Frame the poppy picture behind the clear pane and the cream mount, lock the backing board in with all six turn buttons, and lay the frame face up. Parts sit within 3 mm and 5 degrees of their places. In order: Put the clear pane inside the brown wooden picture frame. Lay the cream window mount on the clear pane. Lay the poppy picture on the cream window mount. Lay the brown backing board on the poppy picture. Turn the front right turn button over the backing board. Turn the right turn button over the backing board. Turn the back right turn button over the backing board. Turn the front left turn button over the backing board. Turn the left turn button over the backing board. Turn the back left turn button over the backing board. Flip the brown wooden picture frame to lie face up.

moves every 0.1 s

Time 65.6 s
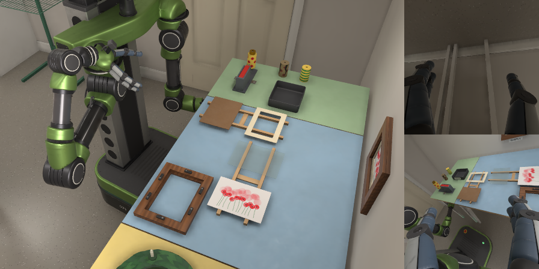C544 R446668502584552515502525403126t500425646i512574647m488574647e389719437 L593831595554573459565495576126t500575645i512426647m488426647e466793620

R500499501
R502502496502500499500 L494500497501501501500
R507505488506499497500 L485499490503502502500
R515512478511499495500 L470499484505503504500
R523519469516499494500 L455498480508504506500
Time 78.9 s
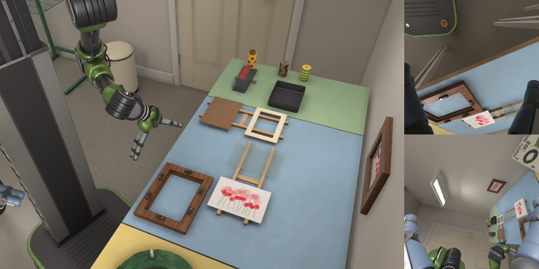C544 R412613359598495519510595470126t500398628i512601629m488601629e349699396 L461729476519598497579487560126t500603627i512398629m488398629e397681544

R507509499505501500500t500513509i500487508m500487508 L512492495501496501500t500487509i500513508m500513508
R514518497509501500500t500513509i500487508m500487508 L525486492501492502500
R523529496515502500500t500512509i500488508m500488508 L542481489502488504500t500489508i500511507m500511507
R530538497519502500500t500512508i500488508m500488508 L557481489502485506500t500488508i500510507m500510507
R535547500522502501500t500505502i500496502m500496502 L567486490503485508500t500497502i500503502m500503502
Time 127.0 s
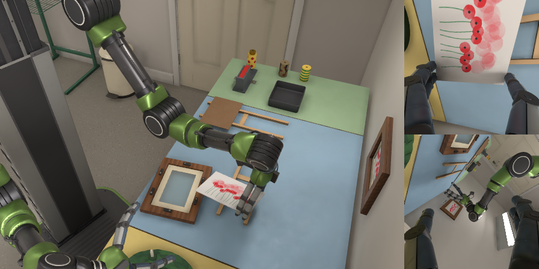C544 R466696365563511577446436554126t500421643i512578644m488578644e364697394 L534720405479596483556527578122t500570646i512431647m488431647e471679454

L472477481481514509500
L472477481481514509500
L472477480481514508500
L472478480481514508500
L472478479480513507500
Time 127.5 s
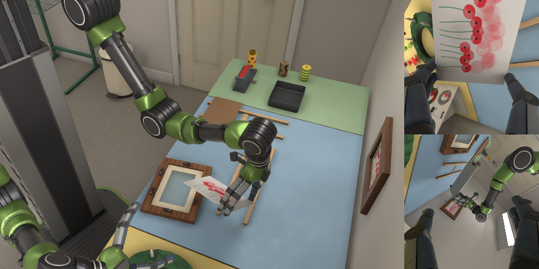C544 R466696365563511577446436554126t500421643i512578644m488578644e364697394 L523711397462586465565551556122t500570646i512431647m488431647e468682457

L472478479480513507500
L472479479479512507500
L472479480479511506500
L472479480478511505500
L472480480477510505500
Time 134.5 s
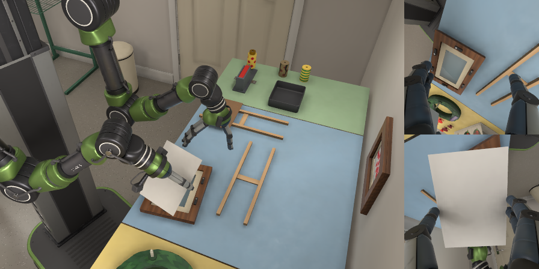C544 R475698413527587541420496560122t500431646i512570647m488570647e375696410 L504712456476596488597525507126t500579643i512422645m488423645e433700488

R506534539480485507500 L508519559522499485500
R506536539480485507500 L508518556521499485500
R505538539480485507500 L506515548518499487500
R505538539480485507500 L505511537515499490500
R505538539480485507500 L503507523
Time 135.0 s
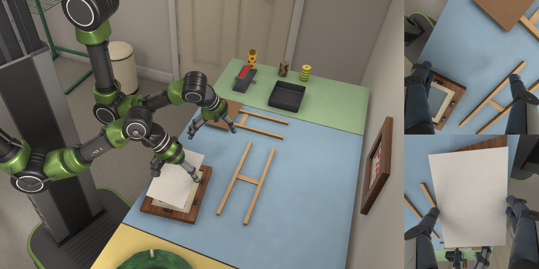C544 R478715430509598516409501540122t500431646i512570647m488570647e378695417 L509719479496599514599503513126t500579643i512422645m488423645e421701493

R504537536481486507500 L501503512506500496500
R503534526484489506500
R500531514488493504500 L499500501501500499500
R499521505493496502500
hold
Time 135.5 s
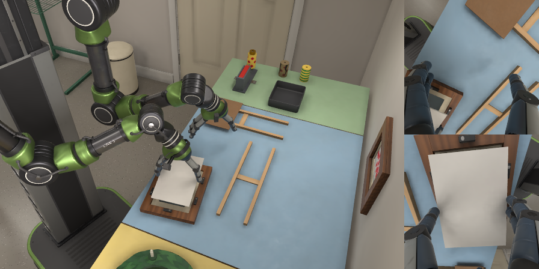C544 R480727437500600499404501528122t500431646i512570647m488570647e382694422 L509720481498598517599500513126t500579643i512422645m488423645e419701494

hold
hold
hold
Ri500494502m500488503
Rt500505500i500496500
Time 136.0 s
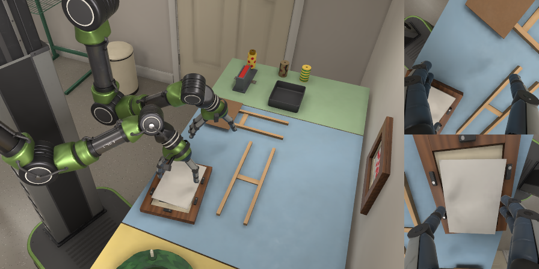C544 R480728437500600498404501528102t500442649i512561649m488560649e381694423 L509720481498598517599500513126t500579643i512422645m488423645e419701494

Rt500503500i500497500m500497500
Rt500495497i500503497m500504497
Rt500495497i500503497
Rt500497498i500502498m500503498
Rt500501499i500498499m500498499
Rt500503500i500496500
Rt500492500i500506500m500505500
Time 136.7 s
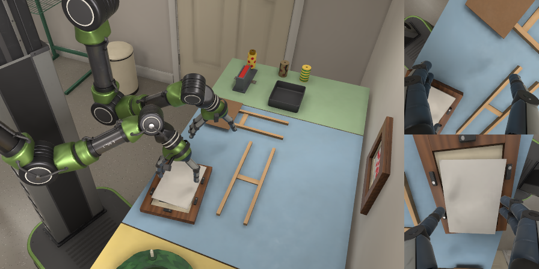C544 R480728437500600498404501528101t500441646i512559647m488560647e381694423 L509720481498598517599500513126t500579643i512422645m488423645e419701494

Rt500484499i500516499m500515499
Rt500481497i500518497m500516497
Rm500511497
hold
hold
Ri500501500
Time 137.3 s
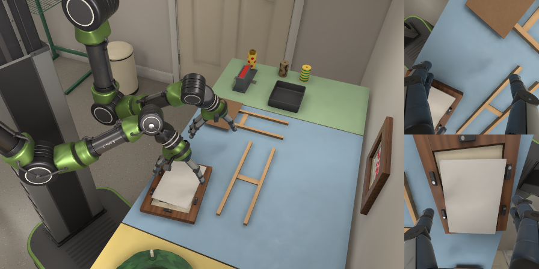C544 R480728437500600498404501528126t500421643i512578644m488578644e381694423 L509720481498598517599500513126t500579643i512422645m488423645e419701494

Rm500501500
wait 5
R498499499
hold
hold
hold
R499499501i500499500 L499498500
R502497505503501498500t500504502i500496502m500496502 L499490500
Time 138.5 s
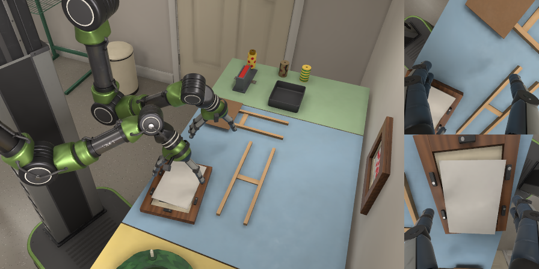C544 R479728437500600498404501528126t500421643i512578644m488578644e381694422 L509720481498598517599500513126t500579643i512422645m488423645e419701494

R506495510506501495500 L499481500
R511492517510502492500t500501500i500501500m500500501 L499475500
R514490524513503490500t500504502i500497501m500497501 L499475500
R517489528516504488500t500501501i500499501m500499501 L498481500
R519490531517504487500i500498501m500498501
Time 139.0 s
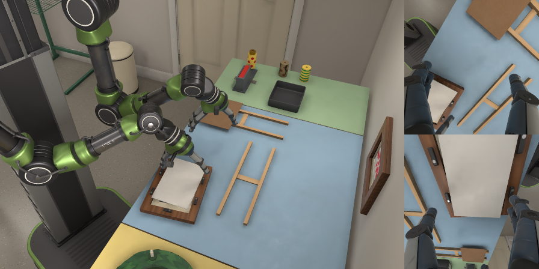C544 R485725445513598513406508532126t500425646i512575646m488575646e381694423 L509712481498598517599500513126t500579643i512422645m488423645e423701492

R520493532518504487500
R520496532519504487500
R519499531519503487500
R518502529518503487500
R514507524514503489500
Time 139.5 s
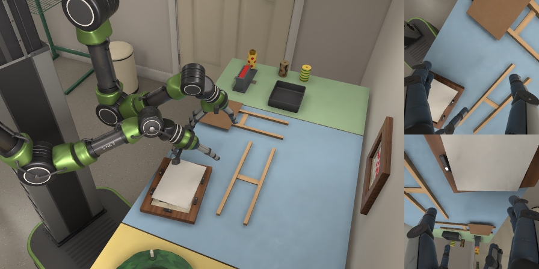C544 R494724458531589535410516540126t500425646i512574646m488574647e380694423 L509711481498598517599500513126t500579643i512422645m488423645e423701492

R510512518511502492500
R506516511
R502517504
R497513498
R494507494
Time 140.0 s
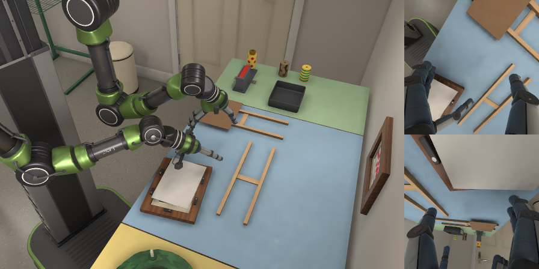C544 R497729461536584541411518542126t500425646i512574646m488574647e378695423 L509711481498598517599500513126t500579643i512422645m488423645e423701492

R492502491 L499499500
R491500490
R491500489
R491500490
R493501491
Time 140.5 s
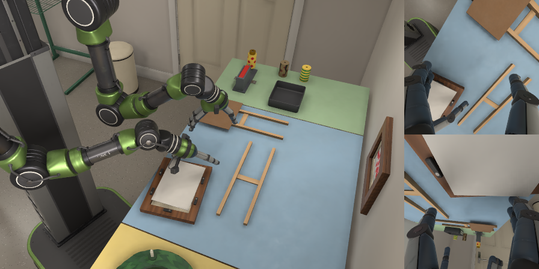C544 R494730457536584541411518542126t500425646i512574646m488574647e375696421 L509711481498598517599500513126t500579643i512422645m488423645e423701492

R494502492
R495502493
R495501493
R494500493
R494500493
